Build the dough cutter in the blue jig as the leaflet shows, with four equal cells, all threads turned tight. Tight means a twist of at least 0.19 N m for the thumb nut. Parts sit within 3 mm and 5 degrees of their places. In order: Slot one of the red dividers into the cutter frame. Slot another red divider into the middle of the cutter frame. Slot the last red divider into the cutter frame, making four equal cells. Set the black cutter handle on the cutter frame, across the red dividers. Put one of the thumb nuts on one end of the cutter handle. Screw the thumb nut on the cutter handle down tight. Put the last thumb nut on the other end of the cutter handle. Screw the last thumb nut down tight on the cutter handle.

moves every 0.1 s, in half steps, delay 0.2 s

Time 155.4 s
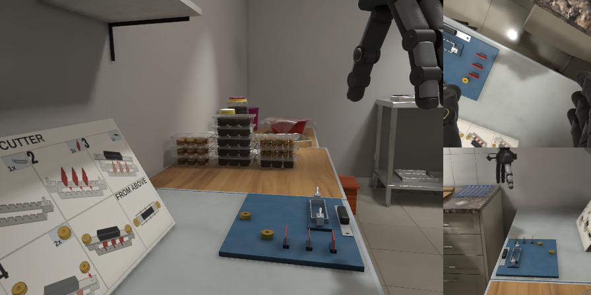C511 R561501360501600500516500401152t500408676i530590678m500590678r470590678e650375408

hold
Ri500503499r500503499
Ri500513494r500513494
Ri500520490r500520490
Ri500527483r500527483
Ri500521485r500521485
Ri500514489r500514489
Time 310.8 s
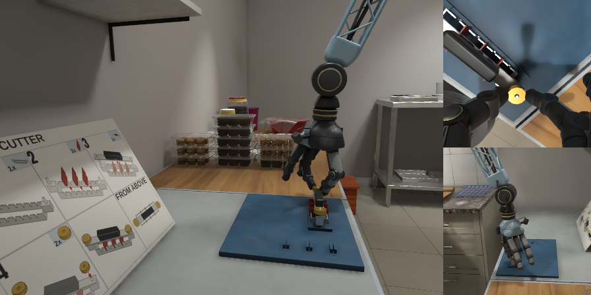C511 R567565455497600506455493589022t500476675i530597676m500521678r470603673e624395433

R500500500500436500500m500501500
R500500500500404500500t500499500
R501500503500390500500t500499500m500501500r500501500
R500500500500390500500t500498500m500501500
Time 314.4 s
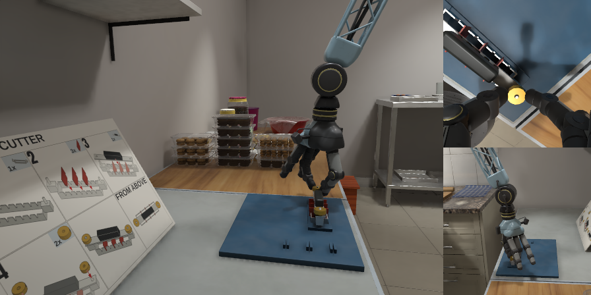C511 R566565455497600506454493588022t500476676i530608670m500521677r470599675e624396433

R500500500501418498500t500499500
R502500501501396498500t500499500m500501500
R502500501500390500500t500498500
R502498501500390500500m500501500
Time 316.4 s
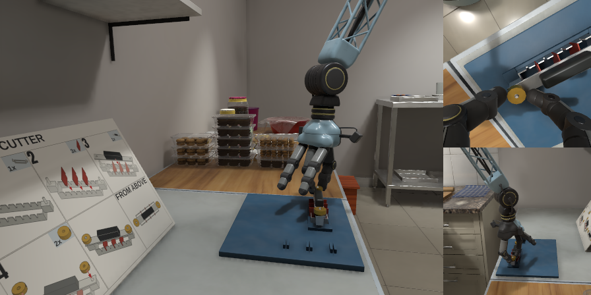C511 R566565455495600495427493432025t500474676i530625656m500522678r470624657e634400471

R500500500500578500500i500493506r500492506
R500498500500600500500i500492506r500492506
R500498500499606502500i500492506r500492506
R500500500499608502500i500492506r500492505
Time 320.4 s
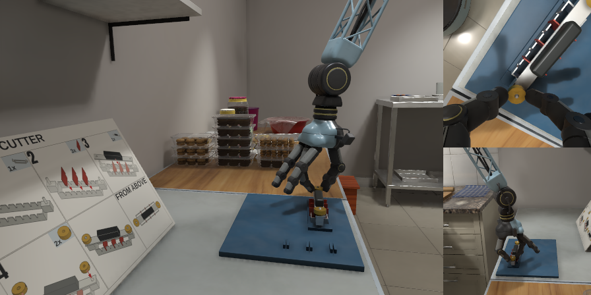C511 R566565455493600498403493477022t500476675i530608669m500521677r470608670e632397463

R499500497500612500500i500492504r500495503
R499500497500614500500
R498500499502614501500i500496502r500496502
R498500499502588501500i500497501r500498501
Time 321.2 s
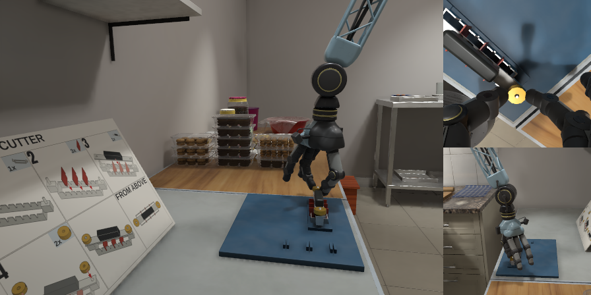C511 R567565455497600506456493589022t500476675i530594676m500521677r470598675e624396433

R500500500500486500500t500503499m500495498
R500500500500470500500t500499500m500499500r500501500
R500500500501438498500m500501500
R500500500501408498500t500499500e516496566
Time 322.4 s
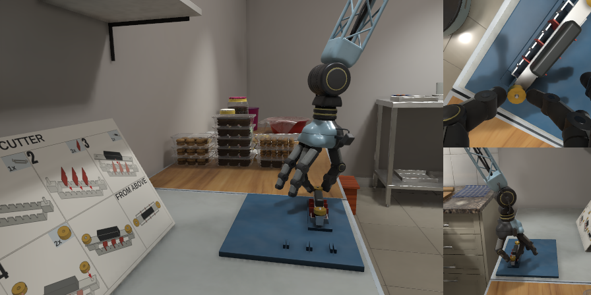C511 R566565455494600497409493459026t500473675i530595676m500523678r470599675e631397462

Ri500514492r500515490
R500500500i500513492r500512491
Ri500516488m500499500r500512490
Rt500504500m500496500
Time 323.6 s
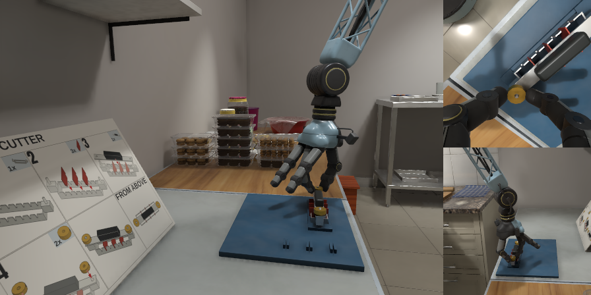C511 R566565455494600497408493462022t500475675i530620661m500521678r470619662e632398463

R501500498500596500500i500492506r500492505
R501500498500596500500i500492505m500489496r500492505e482492433
R499498497502596501500i500492505r500492505
R498498499502594501500i500492505r500492505
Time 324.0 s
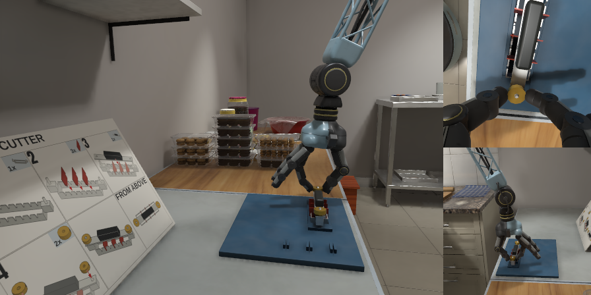C511 R566565455494600501403494522022t500475675i530611667m500521678r470609669e629396452

R498500499500590500500i500492505r500492504
R500500500500560500500i500492504
hold
Rt500506498i500496502m500492497r500496502
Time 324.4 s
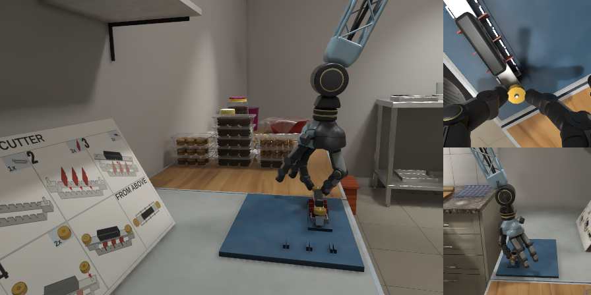C511 R566565455496600505440494580021t500476675i530600674m500520678r470599675e624395437

Rt500505499i500497501m500493498r500497501
Ri500498501m500494498r500498501
R500500500500496500500t500502499i500501500m500498499r500501499
R500502500500492500500t500500499i500502499m500500499r500503499
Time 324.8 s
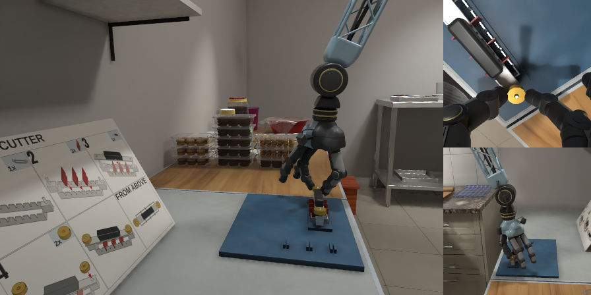C511 R567565455496600506440493580022t500475676i530596676m500521678r470595676e624395436

R500502500500484500500t500499500m500501500
R500502500500474500500t500499500
R500502500500452500500t500498500
R500500500500430500500t500497500m500502500
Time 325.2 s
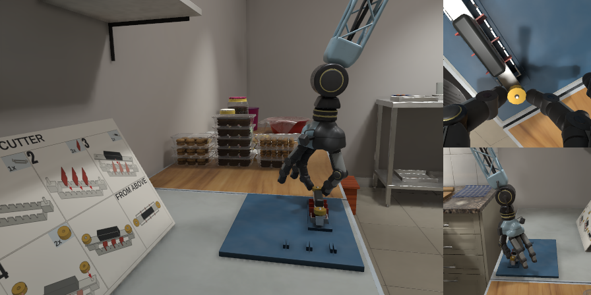C511 R566565455496600505431493572025t500474675i530597675m500522678r470599675e625395438

R502500501500418500500
R502500501500416500500t500499500i500502499r500501499
R500500500500416500500i500514492m500502500r500513492
R499498502500420500500i500517490r500516490
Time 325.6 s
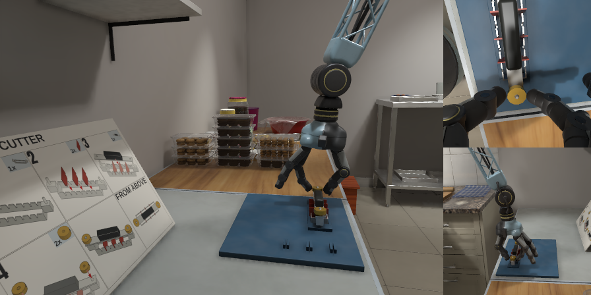C511 R566565455494600503405493531029t500472675i530597675m500524678r470598675e627395446

R499498502500448500500i500516490r500516490e513508552
Ri500513490r500513491
R501502498498498499500i500510492r500510492
R501500498i500508494r500507494
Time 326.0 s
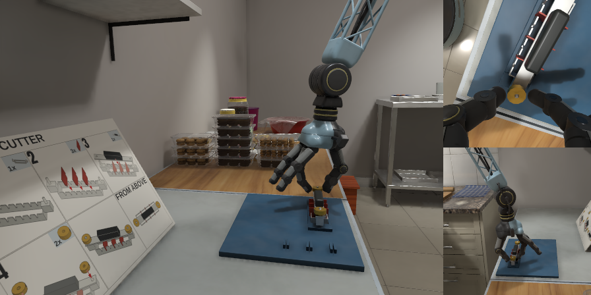C511 R566565455493600500401493484030t500472675i530615665m500526678r470615664e630396458

hold
hold
Rr500501499
R500502500t500502500m500497500
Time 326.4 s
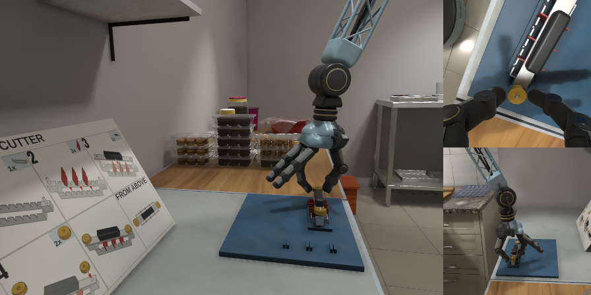C511 R566565455493600499401493484030t500472675i530625657m500526678r470624658e630397459

R500502500500498500500t500504500m500496500
Rm500496500
R500500500500500500500t500504500m500496500
R500500500500504500500t500499500m500499500
R500500500500506500500t500507498i500498501m500488496r500498502
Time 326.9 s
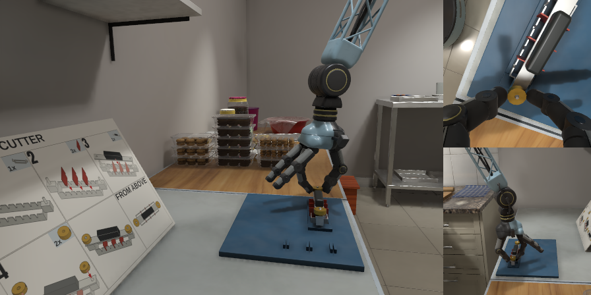C511 R566565455493600499402493484024t500475676i530625657m500522678r470624657e630397460

R500500500500512500500t500516494i500495504m500474489r500493505
R500500500500522500500t500524490i500493506m500465482r500493506
R500500500500532500500i500492506r500492506
R500498500500536500500t500524490i500492506m500466483r500492506
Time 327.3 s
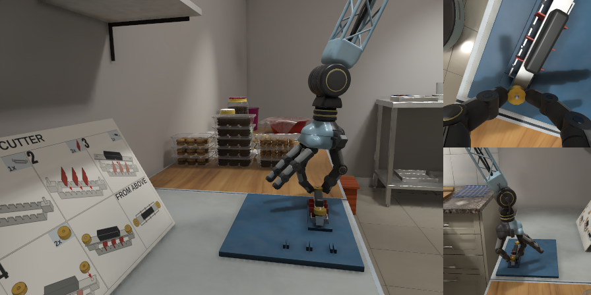C511 R566566455493600499401493491020t500476675i530621660m500520677r470620661e629397458

R500498500502528501500i500492506r500492506
R500498500502514501500i500492505r500492505
Ri500492505r500492505
Ri500492505r500492505
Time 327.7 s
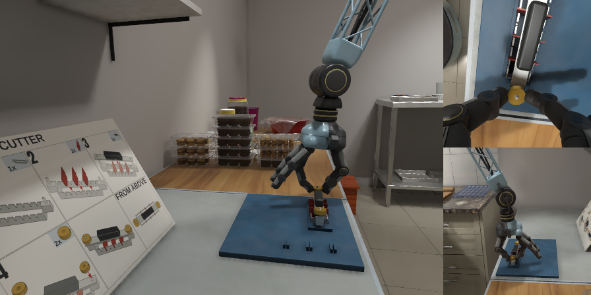C511 R566566455493600501401493511019t500477675i530613666m500519677r470612667e628396453

Ri500492505r500492505
Ri500492504r500491504
hold
Rr500495502
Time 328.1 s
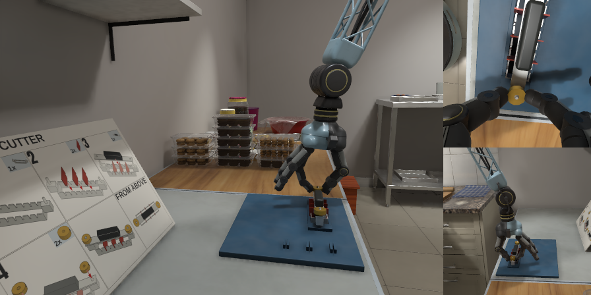C511 R566566455493600501401493513019t500477675i530603673m500519677r470602673e628396453

Ri500497501
hold
hold
R500498500499516502500
R500498500499532502500
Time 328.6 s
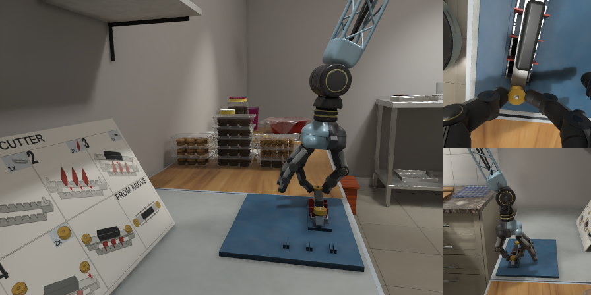C511 R566566455493600501401493513019t500477675i530595676m500519677r470595676e628396453

R500498500500536500500
R498498499500530500500
R498500499500518500500
hold
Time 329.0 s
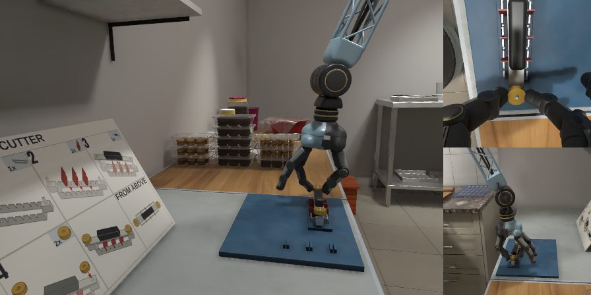C511 R566566455494600502406493534019t500477675i530595676m500519677r470595676e627395448

hold
R500498500
R500498500500504500500
R500498500500514500500
R500498500500526500500
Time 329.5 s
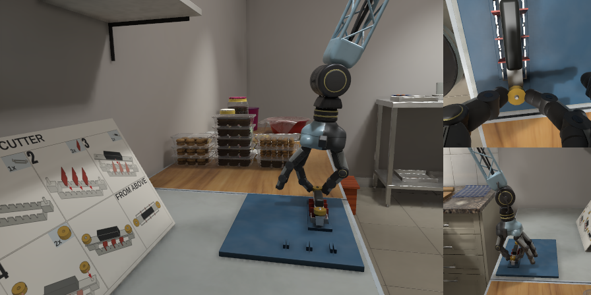C511 R566566455494600503407493537019t500477675i530595676m500519677r470595676e627395448

R500498500500530500500
R500500500500528500500
hold
R500498500502506501500
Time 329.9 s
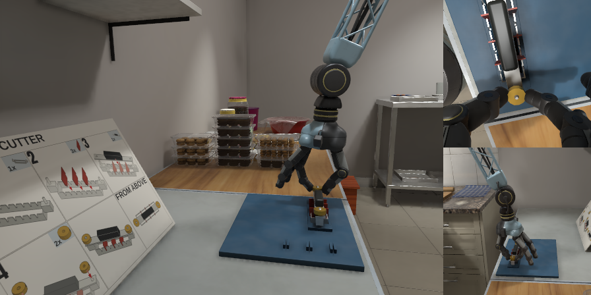C511 R566565455495600503415494552019t500477675i530595676m500519677r470595676e626395444

R499498502
hold
Rt500518493m500474489
Rt500506498m500491497
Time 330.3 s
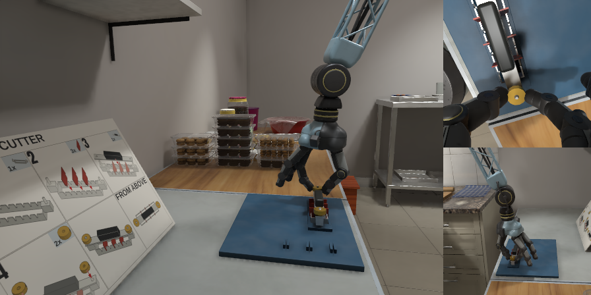C511 R566566455494600504417493556019t500477675i530595676m500519677r470595676e626395443

Rt500499500m500499500
Rm500500499
Rm500500499
Rt500500499m500500499
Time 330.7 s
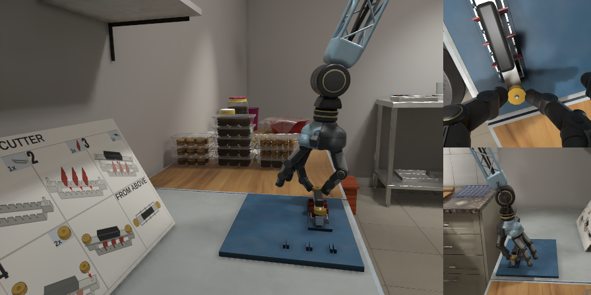C511 R566566456494600504417493556023t500475675i530595676m500521678r470595676e626395443

Rt500498500m500502500
Rt500493500i500510495m500508500r500510495
Rt500488500i500519489m500513500r500519489
Ri500520488r500520488
Ri500518488m500507501r500518488
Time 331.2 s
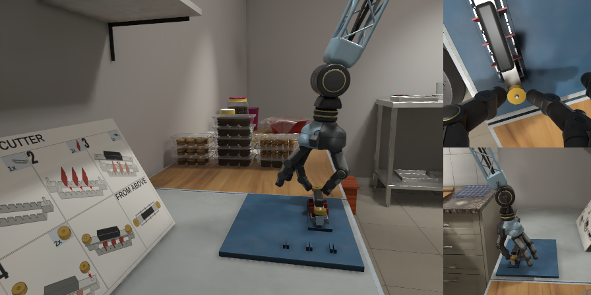C511 R566565456494600504418493556032t500471675i530600673m500527677r470600674e626395443

Rt500497501i500511492r500512491
R501496498i500507494r500508494
R501478498
R499454497r500502498
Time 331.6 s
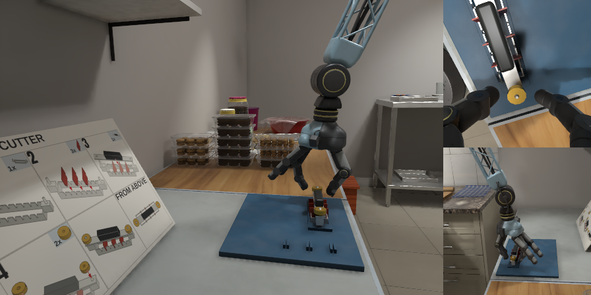C511 R566565456494600504418493556050t500463675i530621661m500536678r470620661e626395443

R496424488498500499500i500502499
R490406472r500501499
R481406449498500496500r500503497
R472420426496500495500
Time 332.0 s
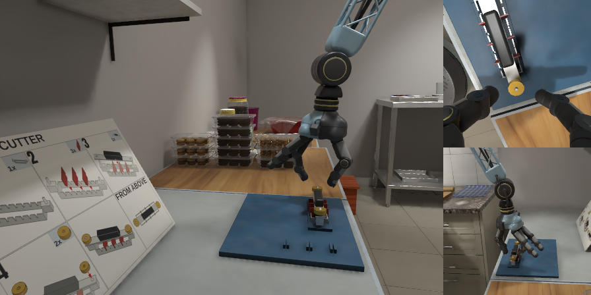C511 R566556454494600504417493556051t500462676i530624657m500536678r470622660e631389441

R465432415494500494500i500502498r500504496
R467442413496500492500
R473454429
R481470449498500496500
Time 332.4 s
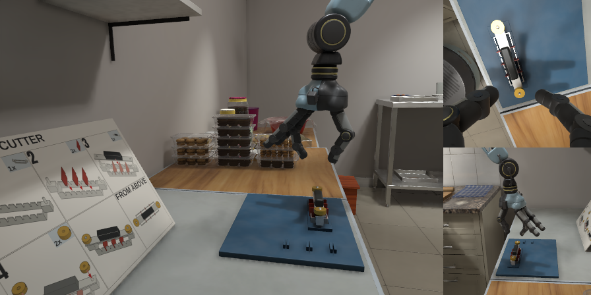C511 R560537438498600501418497556051t500462676i530623659m500536678r470621660e639382432

R491484475
hold
hold
hold
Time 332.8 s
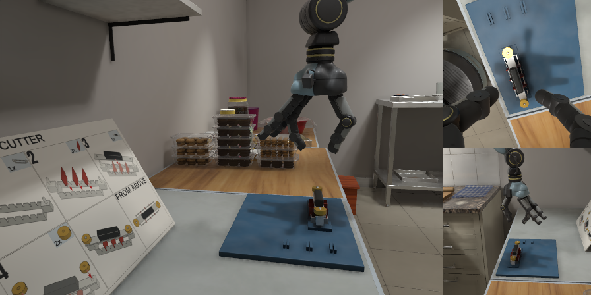C511 R556531429500600500417500556051t500462676i530623659m500536678r470621660e639381429

hold
hold
R500502500
hold
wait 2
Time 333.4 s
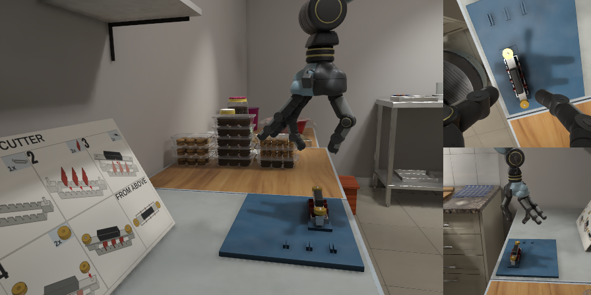C511 R556531429500600500417500556051t500462676i530623659m500536678r470621660e639381429

hold
hold
hold
hold
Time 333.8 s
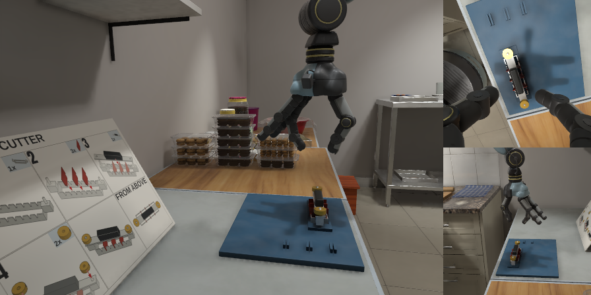C511 R556531429500600500417500556051t500462676i530623659m500536678r470621660e639381429

hold
hold
hold
hold
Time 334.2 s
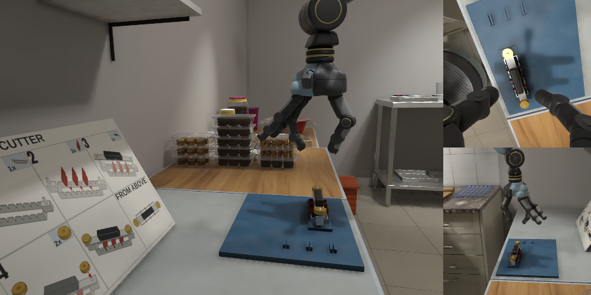C511 R556531429500600500417500556051t500462676i530623659m500536678r470621660e639381429

done
